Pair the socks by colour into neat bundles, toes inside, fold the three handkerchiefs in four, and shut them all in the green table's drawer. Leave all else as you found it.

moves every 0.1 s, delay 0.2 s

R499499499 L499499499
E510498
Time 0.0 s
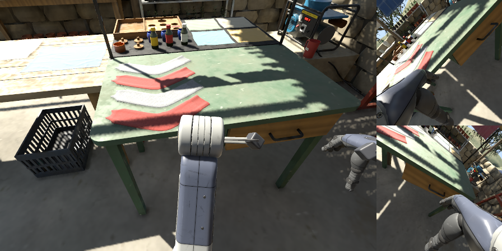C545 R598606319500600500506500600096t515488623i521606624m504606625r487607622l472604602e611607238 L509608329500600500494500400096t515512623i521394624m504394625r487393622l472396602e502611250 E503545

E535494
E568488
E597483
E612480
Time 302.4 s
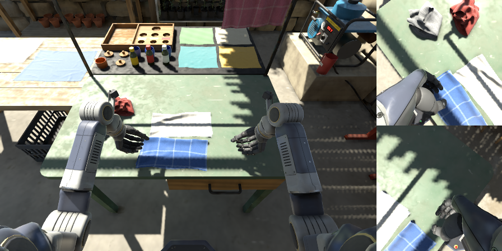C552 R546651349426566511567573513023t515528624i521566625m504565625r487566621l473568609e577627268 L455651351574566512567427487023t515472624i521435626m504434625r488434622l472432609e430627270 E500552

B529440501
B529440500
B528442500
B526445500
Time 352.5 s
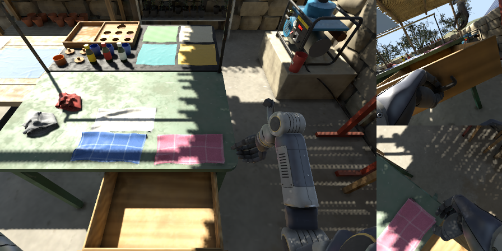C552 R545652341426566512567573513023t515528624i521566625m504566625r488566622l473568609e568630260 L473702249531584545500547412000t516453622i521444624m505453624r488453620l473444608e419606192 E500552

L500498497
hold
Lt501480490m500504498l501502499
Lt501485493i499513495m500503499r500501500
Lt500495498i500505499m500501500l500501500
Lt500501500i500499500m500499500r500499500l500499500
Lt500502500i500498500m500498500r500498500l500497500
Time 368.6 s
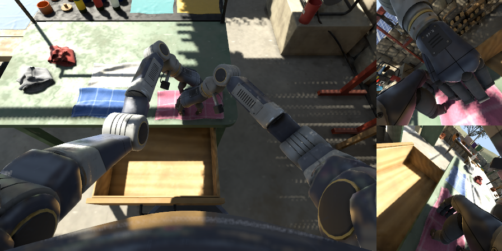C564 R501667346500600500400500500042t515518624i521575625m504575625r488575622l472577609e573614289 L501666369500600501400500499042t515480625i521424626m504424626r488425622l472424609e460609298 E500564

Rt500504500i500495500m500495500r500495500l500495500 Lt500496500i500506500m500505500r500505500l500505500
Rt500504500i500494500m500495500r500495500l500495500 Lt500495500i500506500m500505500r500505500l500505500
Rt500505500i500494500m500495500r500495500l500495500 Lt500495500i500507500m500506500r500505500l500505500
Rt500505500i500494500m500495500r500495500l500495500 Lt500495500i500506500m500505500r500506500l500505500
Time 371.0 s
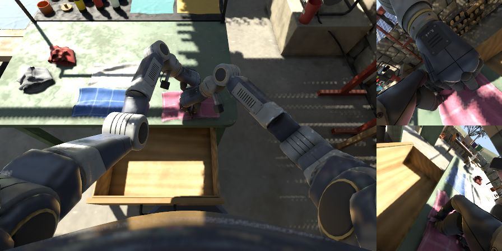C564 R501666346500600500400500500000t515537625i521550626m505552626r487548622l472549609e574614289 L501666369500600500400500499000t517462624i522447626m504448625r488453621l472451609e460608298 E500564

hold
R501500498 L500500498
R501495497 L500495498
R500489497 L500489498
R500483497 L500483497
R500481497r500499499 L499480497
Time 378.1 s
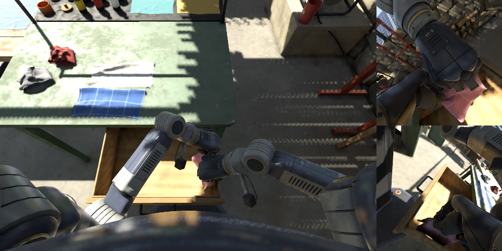C564 R517670280506600500400506499000t515537625i521550626m505552626r487547622l472549609e607606249 L517670303505600500400505500000t517459624i522446627m504450625r488453621l472451609e444630244 E500564

R488518499501500493500e480520501 L488518500500499493500
R484514499501500492500 L483514499501500492500
R481512499500500492500 L480512499501500492500
R480510499500500493500e475517509 L481510500500500493500
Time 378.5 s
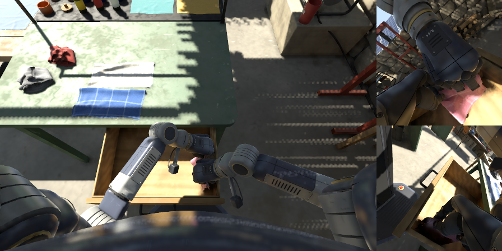C564 R514678280513599500401513499000t515537625i521550626m505552626r487548622l472549609e601611250 L513678303513599500401513499000t517459624i523446627m504450625r488453621l472451609e442630241 E500564

R482508499500500494500e479512513 L482509499500500495500
R484507500500500495500e482509514 L484508499500500495500
R484507499501500496500e483508512 L485507499500500496500
R485505499501500497500e484508506 L486505499500501497500
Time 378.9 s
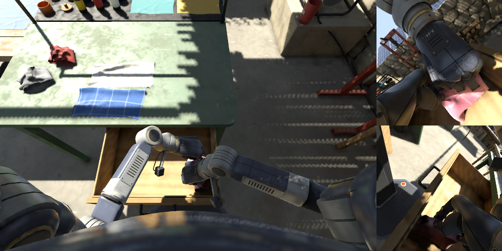C564 R505684280525597499403525499000t515537625i521550626m505552626r487547622l472549609e588620256 L505684303524597501403524499000t517459624i523446627m504450625r488453621l472451609e441629235 E500564

R487503499500500498500e484508500 L487503499500500497500
R493502499e490505498 L493501499
hold
R500500499501500500500 L500500500
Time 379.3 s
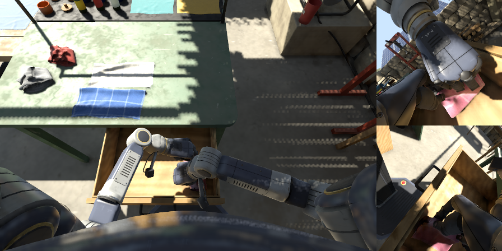C564 R499686280529596499404529499000t515537625i521550626m505552626r487547622l472549609e582624257 L499686303530596501404530499000t517459624i523446627m504450625r488453621l472451609e441629234 E500564

L500500500
hold
hold
hold
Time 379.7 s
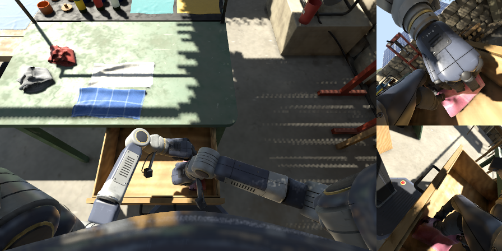C564 R499686280529596500404529499000t515537625i521550626m505552626r487547622l472549609e582624257 L499686303529596500404529499000t517459624i523446627m504450625r488453621l472451609e441629234 E500564

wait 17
R497502500500500499500 L496502499500500499500
R493504500500500497500 L492505499500500498500
R489506499500500496500 L490507499500501497500
R488508499500500496500 L489507500500501496500
R487509499501500496500 L487509500500500496500
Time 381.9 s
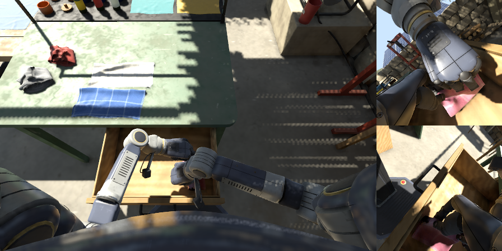C564 R498687280531595500405531499000t515537625i521550626m505552626r487547622l472549609e578625256 L497687303531595500405531499000t517459624i523446627m504450625r488453621l472451609e442629234 E500564

R487510499501500496500 L487510499500500495500
R486511499500500496500 L487511499500500496500
R486512499500500496500 L487512500500500496500
R487513499501500497500 L486514499500500497500
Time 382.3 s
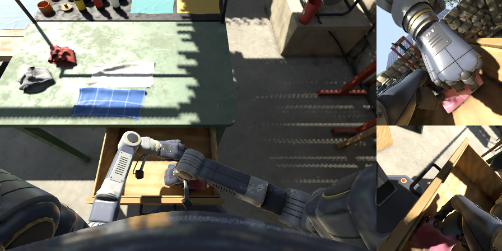C564 R492692280538593500407538499000t515537625i521550626m505552626r487547622l472549609e564629250 L492692303538593500407538500000t517459623i523446627m504450625r488453621l472451609e444630236 E500564

R488514499501500497500 L487514500500500497500
R488513500500500497500 L489514500500500497500
R489513499500500497500 L489513499500500497500
R490512499501500497500 L490512499500500498500
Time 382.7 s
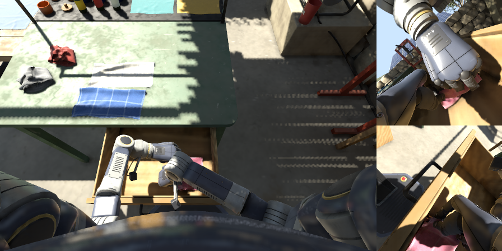C564 R486698280543590500410543500000t515537625i521550626m505552626r487547622l472549609e551630242 L486698303543590500410543500000t517459623i523446627m504450625r488453621l472451609e447630240 E500564

R492511499501500497500 L492511500500500498500
R493509499500500498500 L493510499500500498500
R495508499500500498500 L495507499500500498500
R497504499 L498504499
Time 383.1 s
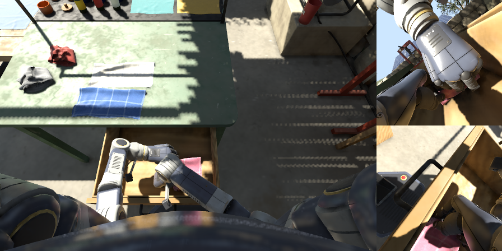C564 R483703280547588500412547500000t515537625i521550626m505552626r487547622l472549609e542629238 L483703303546589500411546500000t517459623i523446627m504449625r488453621l472451609e448630244 E500564

hold
hold
hold
hold
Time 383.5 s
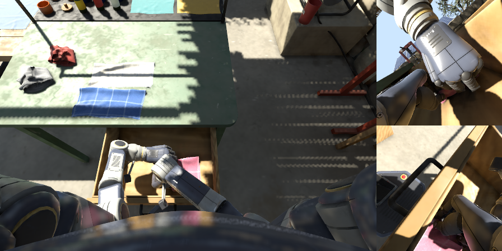C564 R481705280548587500413548500000t515537625i521550626m505552626r487547622l472549609e538629237 L481705303548588500412548500000t517459623i523446627m504449625r488453621l472451609e449631247 E500564

hold
L501500500
hold
hold
R501500499
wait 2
R499498499500500501500 L499498500
R497496499500500502500e504501503 L497496500501500501500
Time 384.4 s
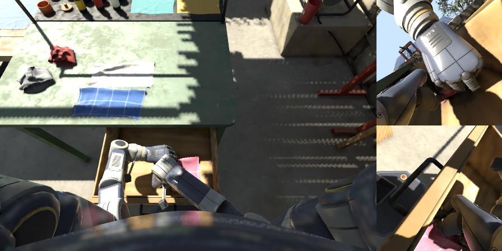C564 R481705280548588500412548500000t515537625i521550626m505552626r487547622l472549609e538629237 L481705303548588500412548500000t517459623i523446627m504449625r488453621l472451609e449631247 E500564

R495495499500500503500 L495496499501500503500
R494496499501500503500 L495496499500500503500
R493498499501500503500 L494497500500500503500
R493499499500500503500 L492499499500500503500
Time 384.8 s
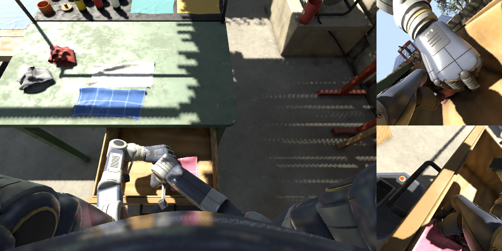C564 R479703280545589500411545500000t515537625i521550626m505552626r487547622l472549609e539629238 L479703303545589500411545500000t517459623i523446627m504449625r488453621l472451609e449630245 E500564

R492500499 L492500499500500503500
R492501500500500502500 L492501499
R493502500 L493502500500500501500
R495502499500500501500 L494502500500500501500
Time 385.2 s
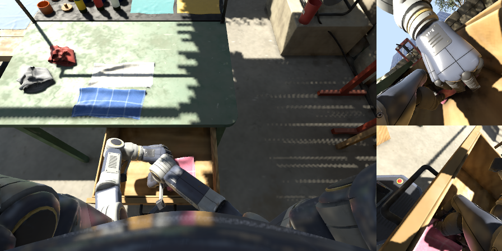C564 R475703280542591500409542500000t515537625i521550626m505552626r487547622l472549609e537628237 L475704303542591500409542500000t517459623i523446627m504449625r488453621l472451609e449630245 E500564

R497501499
hold
hold
hold
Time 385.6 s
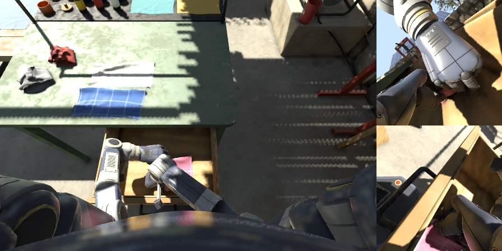C564 R474704280541591500409541499000t515537625i521550626m505552626r487547622l472549609e535628237 L474704303541591500409541500000t517459623i523446627m504449625r488453621l472451609e449630246 E500564

hold
hold
R501500499
hold
R501500499
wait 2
R500496499500500502500 L499496499500500502500
R499491499500500503500 L498492499500500504500
R498489499500500504500 L498490499500500504500
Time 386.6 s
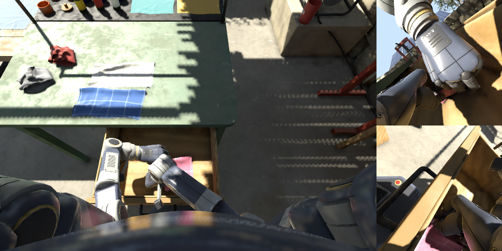C564 R474704280541591500409541499000t515537625i521550626m505552626r487547622l472549609e536628237 L474704303541591500409541500000t517459623i523446627m504449625r488453621l472451609e449630245 E500564

R498489499500500505500 L498488500500500504500
R497487499500500505500 L497487499500500505500
R496486499500500505500 L497486499500500505500
R496485499500501505500 L496484499500500505500
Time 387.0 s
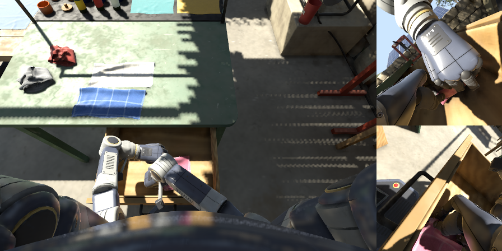C564 R472699280534594500406534499000t515537625i521550626m505552626r487547622l472549609e540629238 L472699303534594500406534500000t517459623i523446627m504449625r488453621l472451609e448630240 E500564

R495484499500501506500 L495483500500500506500
R495483499500500506500 L494483499500500506500
R494482499500500506500 L494482499500500506500
R494481499500500506500 L494482499500500506500
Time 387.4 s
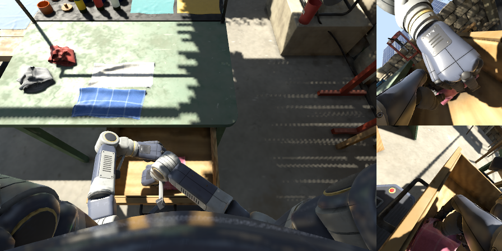C564 R470693280526597500403526500000t515537625i521550626m505552626r487547622l472549609e544630238 L470693303526597500403526500000t517459623i523446627m504449625r488453621l472451609e446630236 E500564

R493480499500500506500 L493481499500500506500
R492480499500500506500 L492480500500500506500
R492481499500500506500e504501504 L492480500500500506500
R491481499500500507500 L490481499500500507500
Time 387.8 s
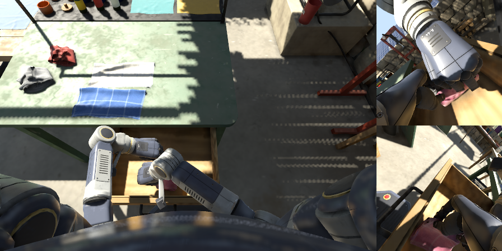C564 R467685280518598500402518500000t515537625i521550626m505552626r487547622l472549609e546630239 L466686303518598500402518499000t517459623i523446627m504449625r488453621l472451609e446629234 E500564

R489481499500500507500 L489482499500501507500
R486482499500500507500 L487482500500501507500
R486485499500500508500 L487485500500500508500
R494497499500500508500 L494497499500500508500
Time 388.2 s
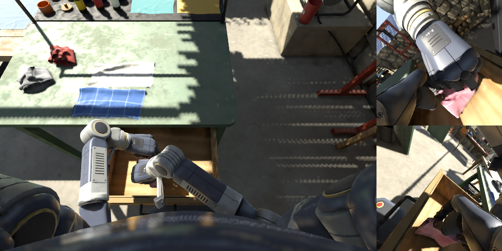C564 R461676280507600500400507500000t515537625i521550626m505552626r487548622l472549609e546630239 L461676303507600500400507500000t517459623i523446627m504450625r488453621l472451609e446629234 E500564

R503509499500500507500 L503509499500500507500
R511514499500500506500 L510513500500500506500
R515513500500500505500 L514513500500500506500
R518511500500500504500 L518511499501500505500
